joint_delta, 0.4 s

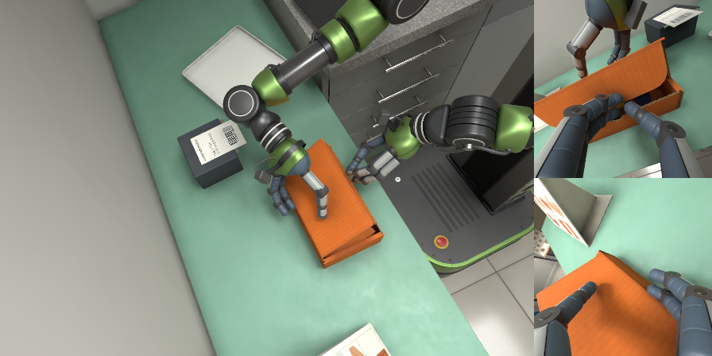R joints -3 26 52 73 -101 46, 586 4 894, 11 67 -73, 58 -64 -50, 71, tips 0 -45 145, 12 44 146, -12 41 146. L joints -41 -18 107 11 -42 75, 453 -19 899, 86 -3 -51, -29 -85 -43, 4, tips 0 11 146, 12 -9 146, -12 -12 148. Torso joints 713. Base. Camera 669 244 1656, -6 -40 -91, -90 42 -13

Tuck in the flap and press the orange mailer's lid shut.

R500496507502500507496t500500500i500500500m500491499 L544541505574365489501t500500500i500498502m500502499 B500500500
